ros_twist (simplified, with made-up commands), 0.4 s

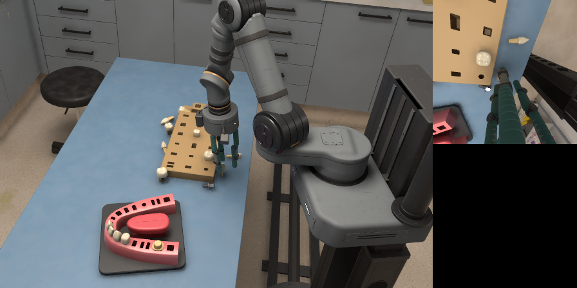R 301 -222 912, -13 4 -99, -74 -67 7, 41. Base. Camera 505 818 1869, -13 -76 -64, -99 12 5

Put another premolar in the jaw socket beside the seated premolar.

twist: {linear: {x: -0.004, y: 0.001, z: -0.036}, angular: {x: 0.01, y: 0.00, z: 0.00}}
gripper: {position: 0.026}
cmd_vel: {linear: {x: 0.000, y: 0.000}, angular: {z: 0.000}}
